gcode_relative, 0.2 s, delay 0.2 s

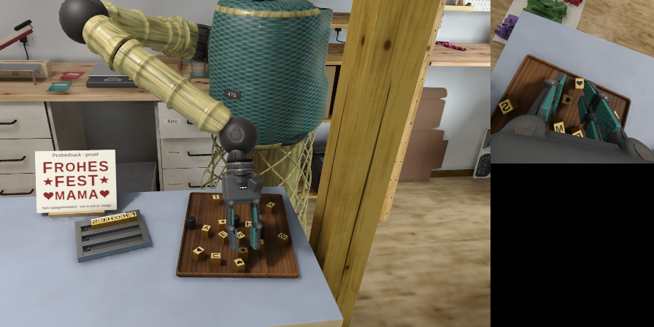R 660 302 906, 38 31 -87, 62 -78 -1, 34. Base. Camera 1269 606 1460, -79 -40 -47, -48 88 4

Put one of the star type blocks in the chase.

G91 G1 X-0.5 Y0.0 Z-3.6
